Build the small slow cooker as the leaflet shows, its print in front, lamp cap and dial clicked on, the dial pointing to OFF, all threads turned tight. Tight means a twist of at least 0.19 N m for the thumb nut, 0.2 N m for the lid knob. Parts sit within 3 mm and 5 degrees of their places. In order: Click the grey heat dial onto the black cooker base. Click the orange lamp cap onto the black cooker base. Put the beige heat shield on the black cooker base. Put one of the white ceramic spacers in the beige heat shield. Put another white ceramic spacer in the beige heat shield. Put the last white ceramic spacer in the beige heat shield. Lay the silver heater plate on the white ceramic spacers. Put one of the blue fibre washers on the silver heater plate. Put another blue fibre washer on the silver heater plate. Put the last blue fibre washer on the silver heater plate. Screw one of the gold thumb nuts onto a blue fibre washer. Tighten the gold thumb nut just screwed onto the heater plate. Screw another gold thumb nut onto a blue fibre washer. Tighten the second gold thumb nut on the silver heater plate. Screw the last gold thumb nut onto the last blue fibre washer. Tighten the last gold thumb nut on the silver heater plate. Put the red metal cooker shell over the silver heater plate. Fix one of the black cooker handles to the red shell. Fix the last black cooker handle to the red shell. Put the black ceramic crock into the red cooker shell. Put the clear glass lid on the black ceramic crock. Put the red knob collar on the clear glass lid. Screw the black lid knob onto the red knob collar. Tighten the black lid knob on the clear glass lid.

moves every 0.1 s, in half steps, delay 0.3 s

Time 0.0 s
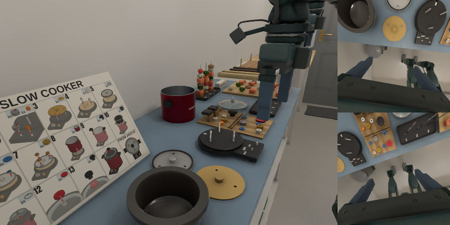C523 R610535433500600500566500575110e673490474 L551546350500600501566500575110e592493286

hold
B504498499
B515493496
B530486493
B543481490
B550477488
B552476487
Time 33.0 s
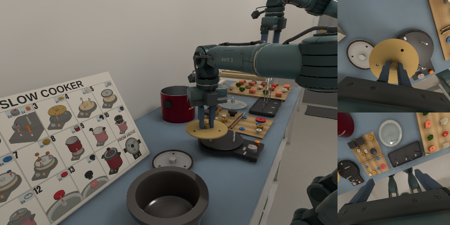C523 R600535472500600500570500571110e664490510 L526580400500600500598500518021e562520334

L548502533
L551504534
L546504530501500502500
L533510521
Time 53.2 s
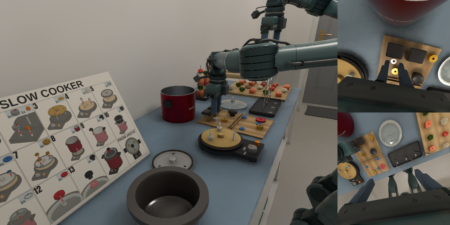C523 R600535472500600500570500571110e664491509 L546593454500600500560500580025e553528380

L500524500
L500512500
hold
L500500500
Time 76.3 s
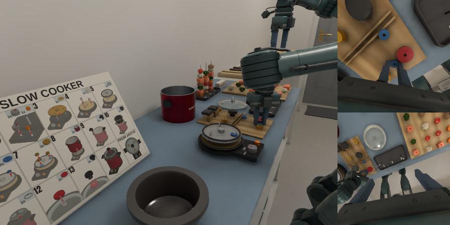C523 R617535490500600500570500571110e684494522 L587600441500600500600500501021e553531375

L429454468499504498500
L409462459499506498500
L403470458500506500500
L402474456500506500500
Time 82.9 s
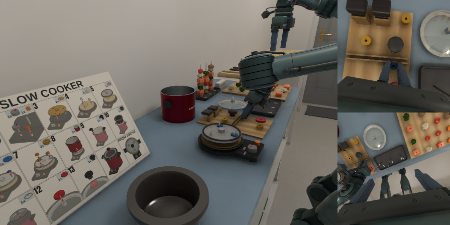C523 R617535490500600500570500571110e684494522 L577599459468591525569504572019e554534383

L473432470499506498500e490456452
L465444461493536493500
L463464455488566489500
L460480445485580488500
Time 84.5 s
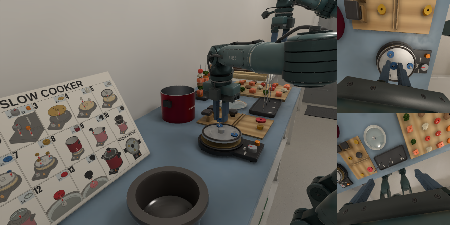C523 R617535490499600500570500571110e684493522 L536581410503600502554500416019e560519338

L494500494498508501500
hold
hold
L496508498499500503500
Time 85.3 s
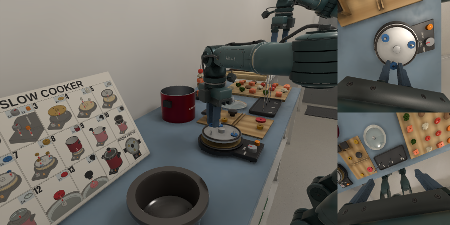C523 R617535490500600500570500571110e684493522 L531583406498600500542501409019e561520336

L500520500
L500522500
L500522500
L500514500
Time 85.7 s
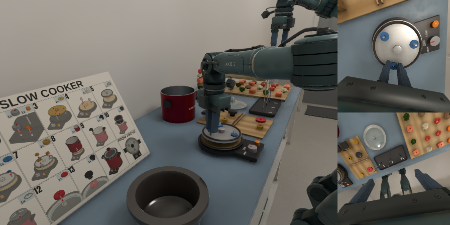C523 R617535490500600500570500571110e684493522 L531587406498600500542501409019e561521336

hold
hold
L500502500
L500502500500500500510
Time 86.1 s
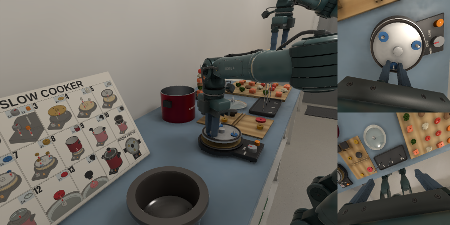C523 R617535490499600500570500571110e684493522 L531590406498600500542501409019e560521337

hold
hold
hold
hold
hold
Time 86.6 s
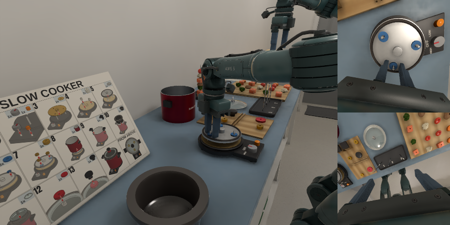C523 R617535490500600500570500571110e684494522 L531590406498600500542501409029e560521337

L500482500
L502466503500496500500
L508458516500478500500
L515466531500454500503
L519480545500434500500
L523492550500422500500e480494539
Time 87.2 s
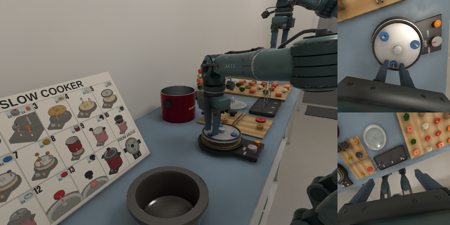C523 R617535490500600500570500571110e684493522 L532584407498600500548501412029e560520337

L527500552500416500500e481492544
L525500553500414500500
L526500555500414500500
L526500555500414500500
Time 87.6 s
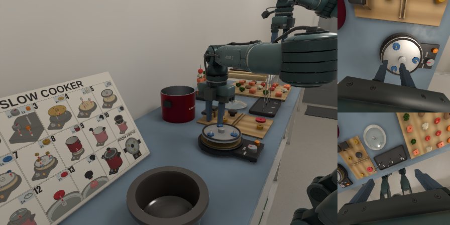C523 R617535490500600500570500571110e684494522 L536582415498600499582501442032e557519344

L528500554500414500500
L528500554500412500500
L526500555501414502500e490496547
L525500553501414502500e493496548
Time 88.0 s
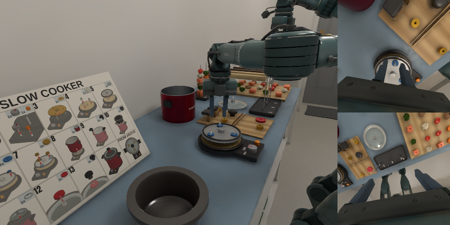C523 R617535490500600500570500571110e684494522 L542582427499600499600501501032e554520355

L524502551501414502500e494500547
L523506547501414502500e496500541
L520510542501414502500
L518512538501418502500
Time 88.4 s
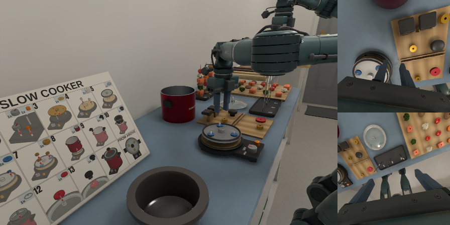C523 R617535490500600500570500571110e684494522 L547582438500600499580500560032e552520365

L519528540501434502500
L518540538501456502500
L513546527501478502500
L504538514
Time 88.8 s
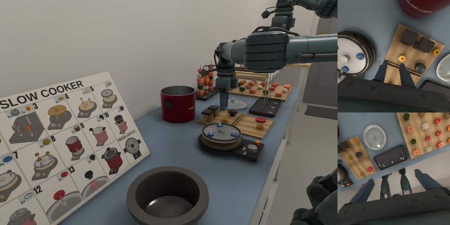C523 R617535490500600500570500571110e684494522 L552584447500600500532500595032e552521373

L502524503
hold
hold
hold
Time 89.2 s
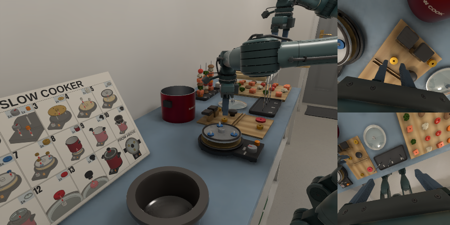C523 R617535490500600500570500571110e684494522 L554593452500600500518500598032e552525378

L500512500500498500500
L500526500
L502532499
L500528500
L500516500
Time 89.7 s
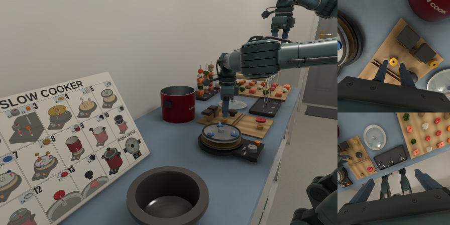C523 R617535490500600500570500571110e684494522 L554596452500600500517500598032e553526378

L500506500
hold
L500500500500500500468
hold
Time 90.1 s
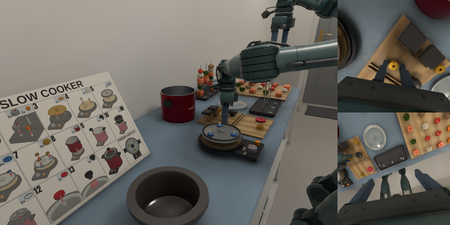C523 R617535490500600500570500571110e684494522 L554599452500600500517500598032e553528378

hold
hold
hold
hold
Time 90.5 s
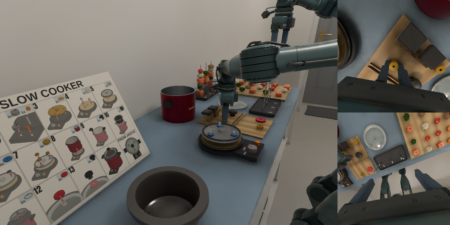C523 R617535490500600500570500571110e684494522 L554600452500600500517500598023e553528378

L500480500
L498460494
L486446468499498498500e496470464
L471444440499494498500e497468440
L462450420502492499500e501474421
L458460410502492499500
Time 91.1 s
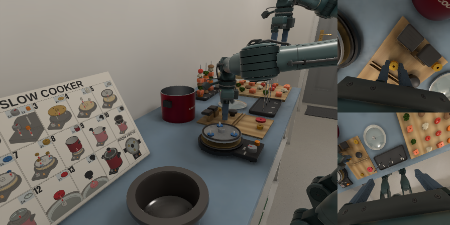C523 R617535490500600500570500571110e684494522 L553593450500600500517500599023e552525375

L457468409499494498500
L459470415499494498500
L469476434500494500500
L481484455
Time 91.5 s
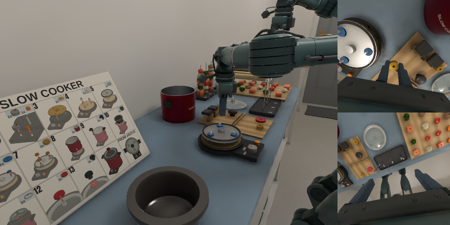C523 R617535490499600500570500571110e684493522 L544583431500600500512500599023e554520357

L490492478
hold
hold
hold
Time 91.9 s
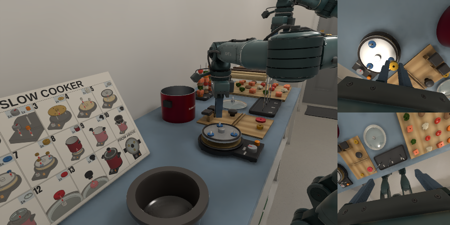C523 R617535490500600500570500571110e684493522 L540580421500600501509499600023e556519347

L506508498498498501500
L512514500
L512520500
L504520499
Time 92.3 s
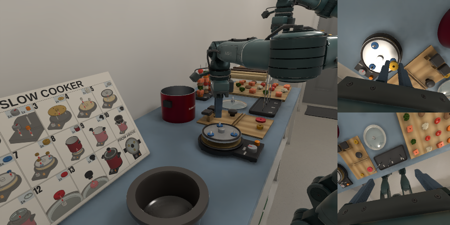C523 R617535490500600500570500571110e684493522 L540580421500600500509500600023e556520347

L502518499
L500516500
L500518500
L500518500
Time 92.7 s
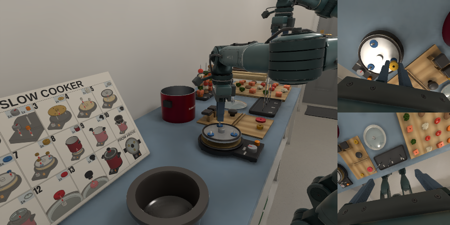C523 R617535490500600500570500571110e684493522 L541584421500600500508500600023e556521347

L500510500501500502500
hold
hold
L500504500500550500500
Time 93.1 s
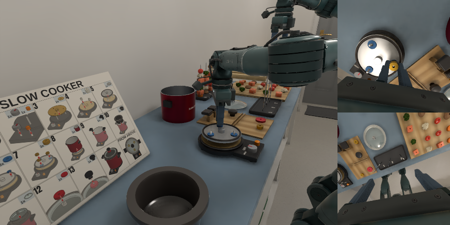C523 R617535490499600500570500571110e684493522 L541587421499600500508500600022e556522347

L500504500499600498500e498494501
L500504500499622498500
L500504500499622498500
L500504500499620498500
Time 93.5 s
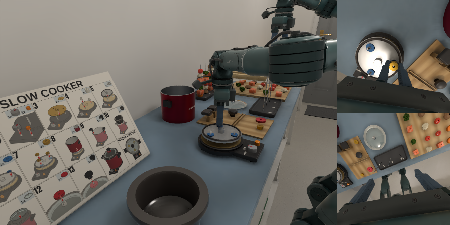C523 R617535490500600500570500571110e684494522 L541587421499600500551500586022e556521347

L500504500499620498500
L499504498497620499500e498494504
Re502494499 L499504498497618499500
L499504498497618499500
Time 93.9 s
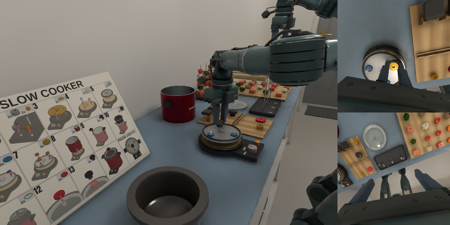C523 R617535490499600500570500571110e684494522 L541587421499600501596501527022e556521347

L499504498499618498500
L497504499499618498500
L497504499497618499500
L497504499497618499500
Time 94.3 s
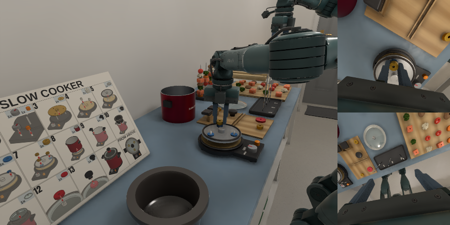C523 R617535490499600500570500571110e684493522 L542587421499600501578501437022e556520347

L497504499497618499500e498494504
L497504499497618499500
L497504499499618498500
L496504501499620498500
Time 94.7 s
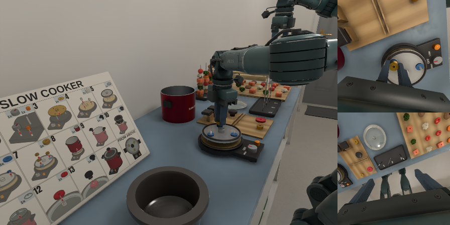C523 R617535490499600500570500571110e684493522 L542587421499600500514501401022e556520347

L496504501499618498500
L497504502500618500500e498494501
L497504502500610500500
L497504502500572500500
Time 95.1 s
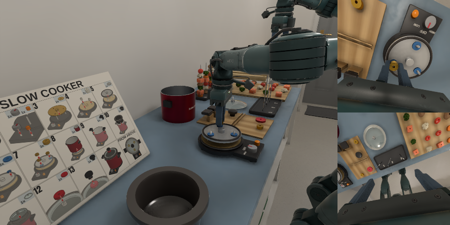C523 R617535490499600500570500571110e684493522 L542587421500600500435500424022e556521347

hold
L498504501500506500500
hold
L498504501500500500510
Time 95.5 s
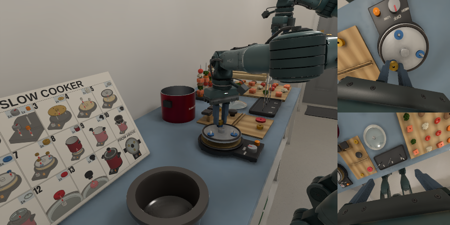C523 R617535490499600500570500571110e684493522 L541587421499600500406499467022e556520347

L497504502500500500509
L497502502
hold
L498502501500492500500
L498502501500454500500
L498500501500410500500
L500498500499388503500
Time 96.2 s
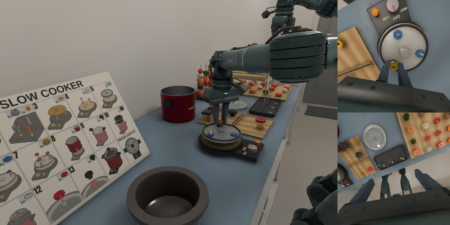C523 R617535490499600500570500571110e684493522 L541587421499600500406499467026e556520347

L500500500499384503500e498496501
L501500502501384502500
L500500500501384502500
L500500500500384500500
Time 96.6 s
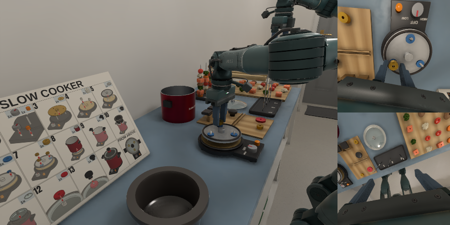C523 R617535490500600500570500571110e684493522 L541587421499600500444499417031e556520348

L500500500500384500500
L500500500501384502500e500498500
L500500500501384502500
L500500500501384502500
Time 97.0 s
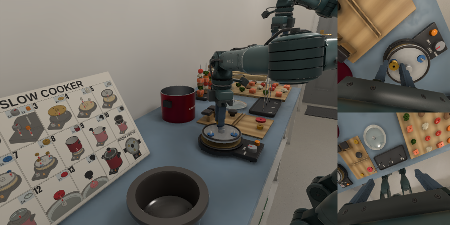C523 R617535490500600500570500571110e684493522 L541587421499600500525500403031e556521348

L500502500500384500500
L500500500501384502500e498496501
L500500500501384502500
L500498500501384502500
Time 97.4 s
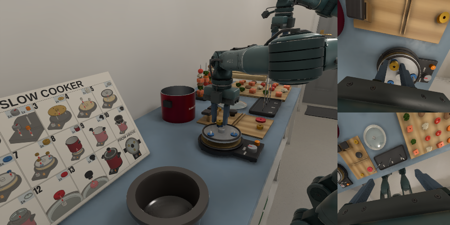C523 R617535490500600500570500571110e684493522 L541587421499600500593501464031e556521347

L500500500500384500500
L500500500500382500500
L502500499501384502500e500498500
L500500500501384502500
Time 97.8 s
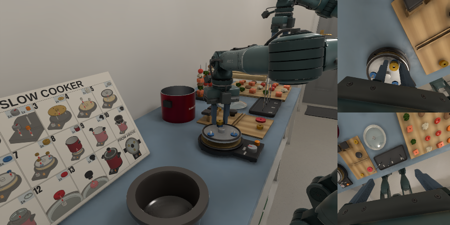C523 R617535490500600500570500571110e684493522 L541587421499600500593501536031e556521347

L500500500501382502500
L500500500501384502500
L500500500501384502500e500500500
L500500500501384502500
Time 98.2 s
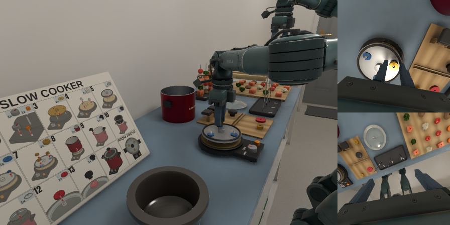C523 R617535490499600500570500571110e684493522 L541587421499600500535500594031e556521347

L500500500501384502500
L500502500501384502500e498496501
L500500500501392502500
L500498500500430500500
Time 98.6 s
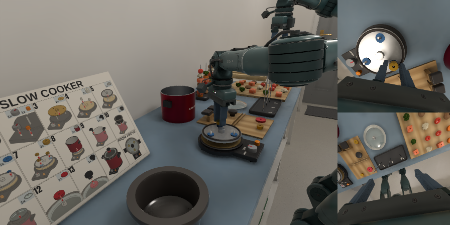C523 R617535490500600500570500571110e684493522 L541587421499600500453500588031e556522347

hold
hold
hold
L500500500500500500488
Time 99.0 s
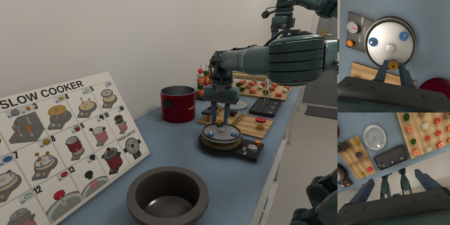C523 R617535490500600500570500571110e684493522 L541587421499600499410500544031e556521348

hold
hold
hold
L498500501500526500500
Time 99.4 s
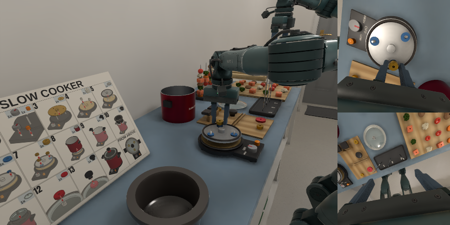C523 R617535490500600500570500571110e684493522 L541587421499600499410500544023e556521348

L498500501502574499495
L498500501502610499500
L498500501499622498500
L498500501499620498500e499496503
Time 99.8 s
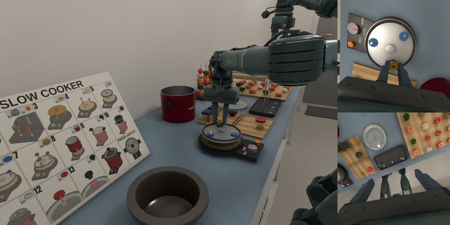C523 R617535490500600500570500571110e684493522 L541587421499600500430500571023e556522347

L500500500499618498500
L500500500499616498500
L500500500499616498500
L500502500499614498500e498492501
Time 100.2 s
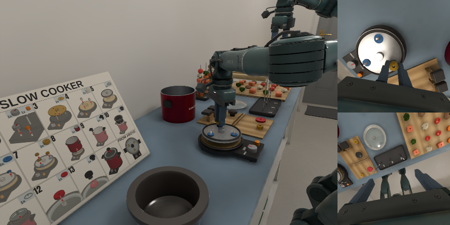C523 R617534490499600500570500571110e684493522 L541587421499600500499500600023e556521347

L500502500499614498500
L500502500499616498500
L500502500499616498500
L500502500497616499500
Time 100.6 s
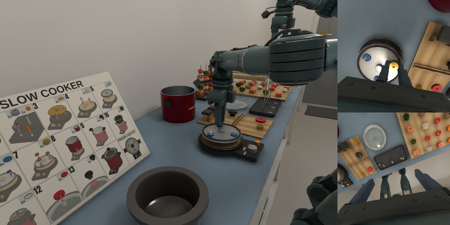C523 R617535490500600500570500571110e684493522 L541587421499600501573500568023e556521347

L500502500497614499500
L499502498499614498500e498492504
L499502498499616498500
L497502499499616498500
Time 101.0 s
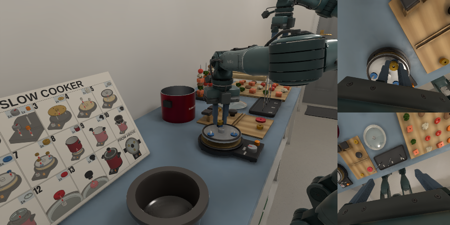C523 R617535490499600500570500571110e684493522 L541587421499600500598501481023e556521347

L497502499499614498500
L497502499497614499500
L497502499497616499500
L497502499499616498500e498492501
